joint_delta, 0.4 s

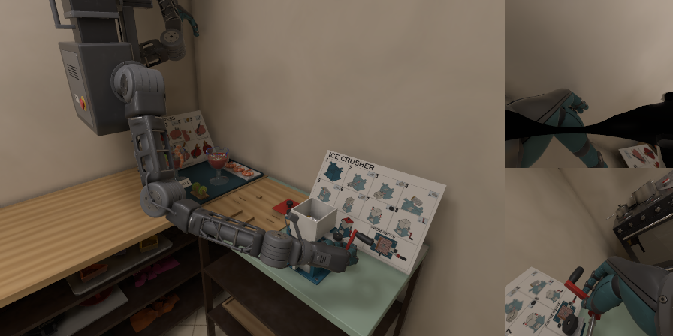R joints -11 21 61 72 88 -33 4, 350 -782 1011, 94 13 -33, 13 -99 -1, 3, tips 14 37 125, 23 57 125, 3 54 125, -10 43 55. L joints 104 -20 53 87 -64 -115 -54, 532 393 1544, 0 0 -100, -100 0 0, 96, tips 15 12 123, 21 -106 124, 4 -106 125, -13 -107 122. Torso joints 616. Base. Camera -262 -1113 1551, 57 70 -42, 77 -63 0

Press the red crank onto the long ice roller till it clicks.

R491487497522492505513497t501528488i498487494m502486492r500500500 B500500500
